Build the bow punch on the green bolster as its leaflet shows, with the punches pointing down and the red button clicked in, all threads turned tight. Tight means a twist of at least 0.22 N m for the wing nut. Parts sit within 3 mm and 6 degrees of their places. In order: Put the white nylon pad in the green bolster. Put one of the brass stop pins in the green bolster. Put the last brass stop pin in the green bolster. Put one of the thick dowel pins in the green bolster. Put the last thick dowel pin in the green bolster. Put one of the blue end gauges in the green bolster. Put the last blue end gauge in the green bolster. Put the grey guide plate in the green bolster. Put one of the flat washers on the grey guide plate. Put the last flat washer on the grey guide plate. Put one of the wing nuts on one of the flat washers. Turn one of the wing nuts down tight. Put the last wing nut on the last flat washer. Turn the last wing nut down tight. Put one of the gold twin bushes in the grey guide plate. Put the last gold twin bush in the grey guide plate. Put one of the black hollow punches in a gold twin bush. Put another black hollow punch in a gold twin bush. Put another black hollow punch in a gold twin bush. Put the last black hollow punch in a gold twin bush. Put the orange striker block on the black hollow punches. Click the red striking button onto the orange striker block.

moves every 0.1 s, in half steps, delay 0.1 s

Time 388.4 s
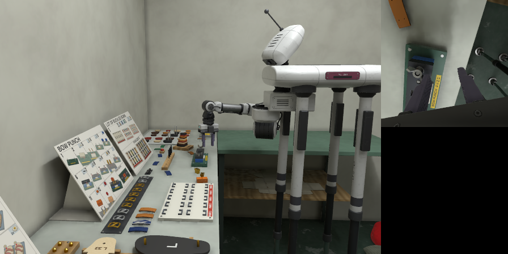C511 R525611692500600501594500535045e611563713

R456500502
R462500521
R474500536
R493500544
R512500542
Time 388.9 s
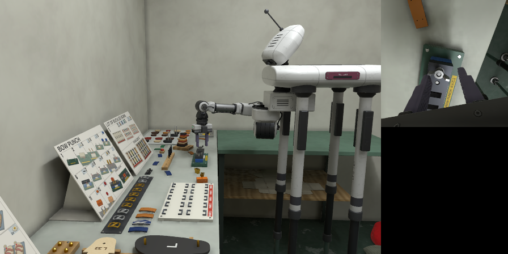C511 R517611694500600501594500535045e604563714

R528500533
R538500518
R543500500
R541500483
R526500466
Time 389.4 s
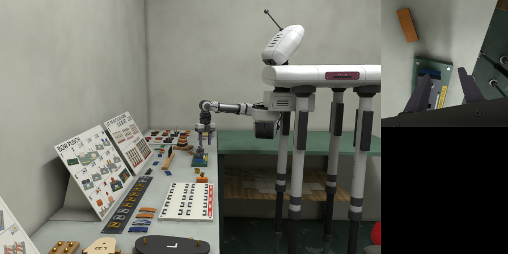C511 R523611700499600501594500535045e612564713

R510502455
R491502457
R475500466
R463500481
R458500498
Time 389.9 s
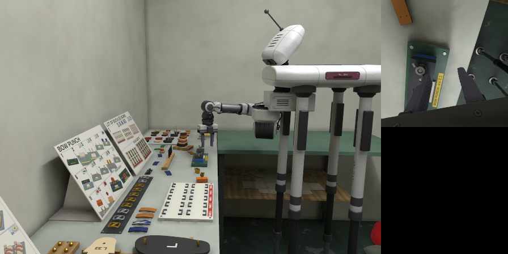C511 R524611691500600501594500535044e611563713

R460500515
R469500533
R487500543
R506502544
R525502534
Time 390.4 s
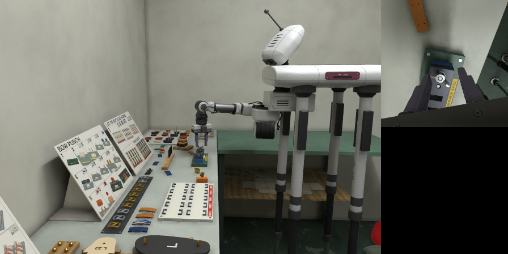C511 R517611697500600501594500535045e605563714

R536500521
R541500503
R541500485
R529500470
R514500460
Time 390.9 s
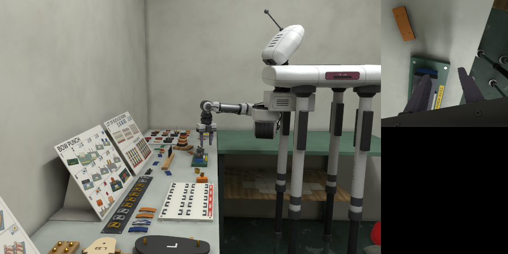C511 R525611699499600501594500535046e615564712

R495500457
R478500464
R466500478
R459502497
R464502513
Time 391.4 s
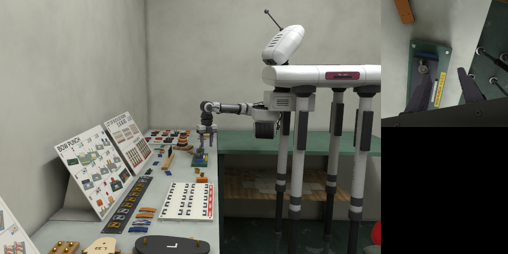C511 R522611691500600501594499535044e608562714

R475500527
R488500528
R494500520
hold
hold
